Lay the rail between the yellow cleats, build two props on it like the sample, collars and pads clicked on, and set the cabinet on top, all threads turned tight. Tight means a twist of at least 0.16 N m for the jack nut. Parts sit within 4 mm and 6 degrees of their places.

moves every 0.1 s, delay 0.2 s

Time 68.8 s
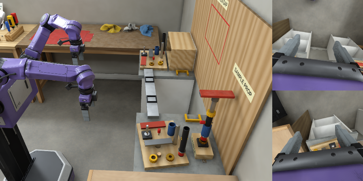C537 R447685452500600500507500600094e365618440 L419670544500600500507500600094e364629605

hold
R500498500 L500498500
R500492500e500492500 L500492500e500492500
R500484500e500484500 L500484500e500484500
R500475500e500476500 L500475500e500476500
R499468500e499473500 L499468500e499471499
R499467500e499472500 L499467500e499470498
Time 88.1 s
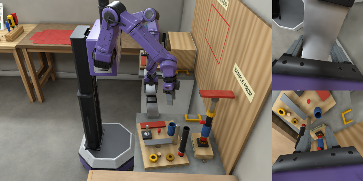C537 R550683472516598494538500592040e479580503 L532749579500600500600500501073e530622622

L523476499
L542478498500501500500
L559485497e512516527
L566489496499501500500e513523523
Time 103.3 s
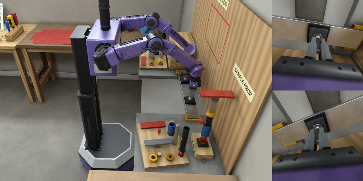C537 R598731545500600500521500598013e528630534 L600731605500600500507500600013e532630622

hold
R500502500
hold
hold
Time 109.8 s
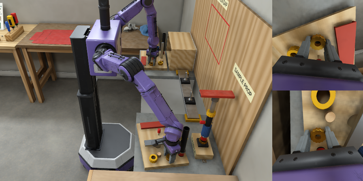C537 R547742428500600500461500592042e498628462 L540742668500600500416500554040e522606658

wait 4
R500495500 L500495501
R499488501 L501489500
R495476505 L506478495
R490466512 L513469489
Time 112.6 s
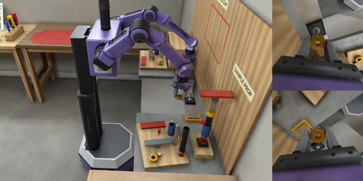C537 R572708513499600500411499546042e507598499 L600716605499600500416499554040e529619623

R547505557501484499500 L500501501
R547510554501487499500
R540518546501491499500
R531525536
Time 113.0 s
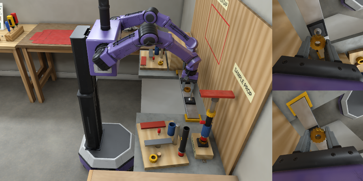C537 R589709534500600499403500526042e521611511 L600718605500600500416500554040e530622623

R519525522
R510520510
hold
R501505499
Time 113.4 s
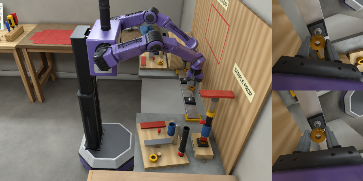C537 R597717543500600500402500521042e527622518 L601718605500600500416500554040e530622623

hold
R499500500
hold
hold
R499500500 L499500500
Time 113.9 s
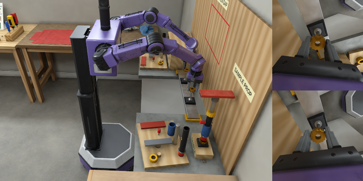C537 R597718543500600500402500522042e527623519 L600718605500600500416500554040e530622623

R499502500 L499502500
R499504500 L500503500
R499505500 L500505500
R499505500 L500505500
R499505500 L499506500
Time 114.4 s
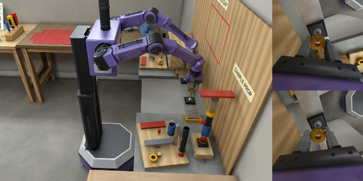C537 R597720543500600500402500522042e528624519 L600719605500600500416500554040e530623623

R500505500 L499505500
R500506500 L499505500
L500504500
R500503500 L500503500
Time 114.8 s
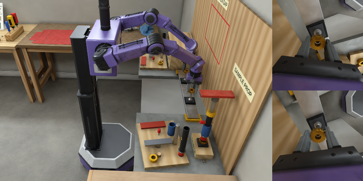C537 R597721543500600500402500522042e528624519 L600721605500600500416500554040e530624623

hold
R499500500
hold
hold
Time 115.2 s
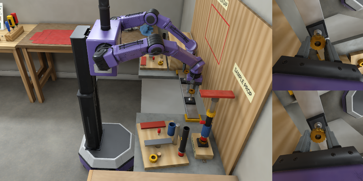C537 R597723543500600500402500522042e528625519 L600722605500600500416500554040e531624623

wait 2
R500503500 L500503500
R499509500 L500509500
R499519500 L499519500
R499527500 L499527500
R500530501 L500529500
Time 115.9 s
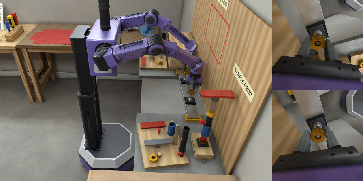C537 R597724543500600500402500522042e528626519 L600724605500600500416500554040e531625623

R500528501 L500528500
R500520500 L500520500
R500513500500500500511 L499514500500500499513
R499507499
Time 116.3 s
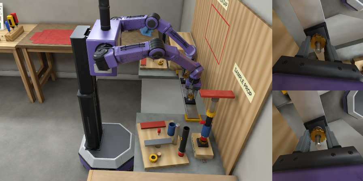C537 R597734543500600500402500522042e530633520 L601734605499600500416499554040e533632622

R499503500 L499503500
hold
R500501501500499500500 L500501500500497500500
R501500503500493500500 L500500500500480500500
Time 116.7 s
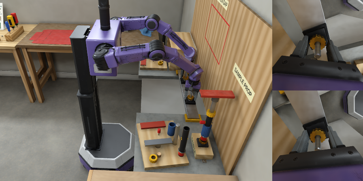C537 R597736543500600500402500521053e531634521 L600736605500600500416500554053e533633622

R502500506500485500500 L500500500500462500500e500501499
R501499506500471500500 L500500500500447500500
R501500504500459500500 L500500500500440500500e500500502
R500500502500450500500 L500500500500438500500
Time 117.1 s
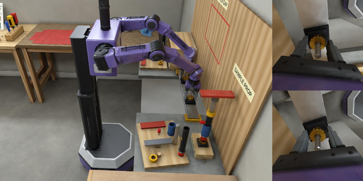C537 R597736544500600500401500512053e531635521 L600736605500600500405500532053e533634622

R500500500500446500500 L500500500500441500500
R500500500500445500500 L500500499500457500500
R500500500500448500500 L500499500500475500500
R500499500500462500500
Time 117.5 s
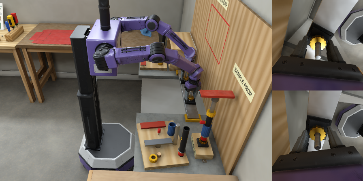C537 R597736545500600500409500459053e531637519 L600736605500600500406500467053e533634621

hold
hold
R500500500500498500460 L499500500500500500460
R500500500500499500460 L499500500500500500460
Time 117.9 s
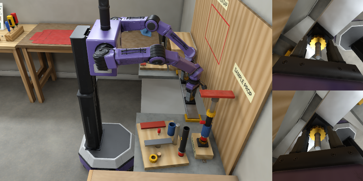C537 R597736545500600500432500427053e531638516 L600736605500600500411500454053e533634620

R500500500500500500460 L500500500500500500490
R500500500500500500490 L500500500500500500490
R500500500500504500490 L500500500500504500490
R500500500500523500490 L500500500500523500500
R500500500500545500500 L500500500500545500500
